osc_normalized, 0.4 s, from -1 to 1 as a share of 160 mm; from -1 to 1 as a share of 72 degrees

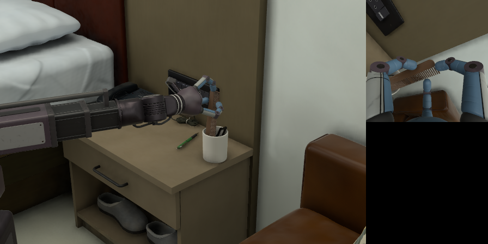R 442 -700 714, 71 -69 -15, -54 -67 52, 42, tips 0 -31 133, 23 12 131, -26 15 132. Camera -1244 -699 1431, 90 5 -43, 5 -100 -1

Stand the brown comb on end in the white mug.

[0.000, 0.000, -0.222, -0.009, -0.009, 0.000, 0.62, 0.000, 0.000, 0.000, 0.009, -0.004, 0.001, -0.009, 0.000, 0.002]
